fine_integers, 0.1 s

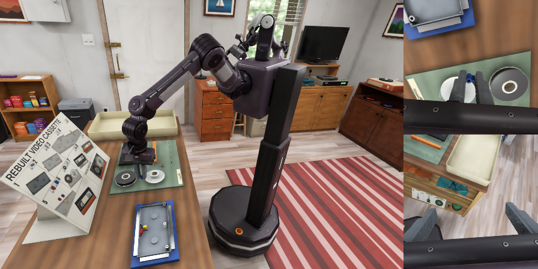R 324 -47 388, 40 59 -70, 92 -28 29, 110. L 147 718 92, 0 0 -100, 81 59 0, 14. Base. Camera -420 1036 642, 56 -66 -50, -75 -66 4
32433,-4673,38817,-20886,-17439,-10886,11000,14690,71767,9192,14252,27986,5,1401,0,0,0

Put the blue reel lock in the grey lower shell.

32287,-4720,38541,-20890,-17533,-10843,11000,11657,74156,9203,18004,25783,95,0,4,4,-4
